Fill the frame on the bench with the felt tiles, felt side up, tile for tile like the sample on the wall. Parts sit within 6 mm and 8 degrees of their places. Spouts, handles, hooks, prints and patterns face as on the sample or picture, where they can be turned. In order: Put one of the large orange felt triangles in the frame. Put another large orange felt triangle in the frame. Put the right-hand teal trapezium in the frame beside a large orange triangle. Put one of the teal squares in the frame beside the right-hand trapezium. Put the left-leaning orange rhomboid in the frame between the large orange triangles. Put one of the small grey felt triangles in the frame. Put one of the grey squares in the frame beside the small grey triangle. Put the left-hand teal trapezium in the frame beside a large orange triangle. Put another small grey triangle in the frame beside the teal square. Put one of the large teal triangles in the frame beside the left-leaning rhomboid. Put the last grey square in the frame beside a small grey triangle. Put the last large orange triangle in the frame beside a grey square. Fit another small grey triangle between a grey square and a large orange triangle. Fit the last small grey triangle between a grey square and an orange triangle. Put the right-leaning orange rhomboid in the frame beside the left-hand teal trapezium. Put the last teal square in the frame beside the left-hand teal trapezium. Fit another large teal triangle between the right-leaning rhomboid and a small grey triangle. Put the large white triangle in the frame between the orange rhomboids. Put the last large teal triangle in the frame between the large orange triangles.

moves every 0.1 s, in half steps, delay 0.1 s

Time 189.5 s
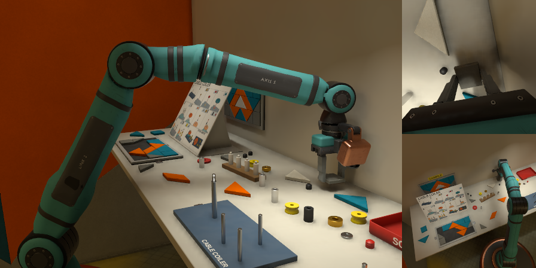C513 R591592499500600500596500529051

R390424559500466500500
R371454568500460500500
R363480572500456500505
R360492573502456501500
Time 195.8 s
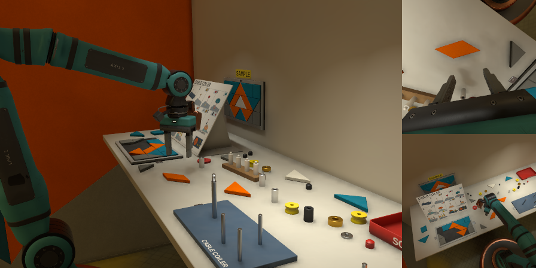C513 R483585537499600501408499540064

R608500384497442499500
R608500384498442499500
R608500385498442498500
R606498386498444498500
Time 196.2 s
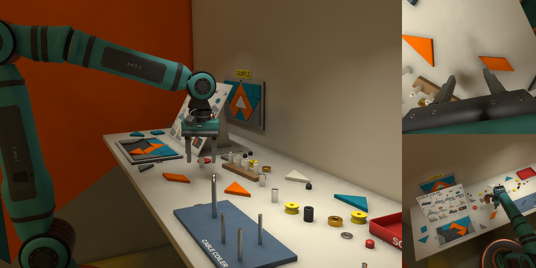C513 R502585517499600501400499506064

R602502392498446498500
R586520407498454498500
R567540429498464498500
R540550457498478498500
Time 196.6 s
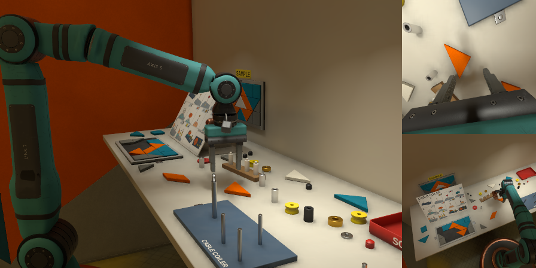C513 R520588498500600501403500474064

R518548478
R504532493498496499500
hold
hold
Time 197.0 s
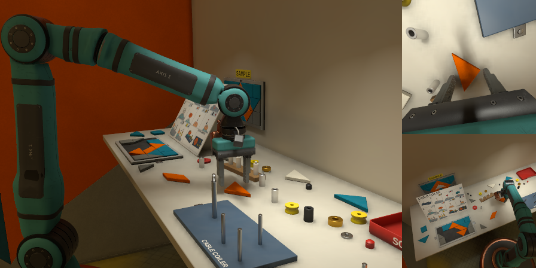C513 R522594496500600500405500469064

hold
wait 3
R495498503
hold
hold
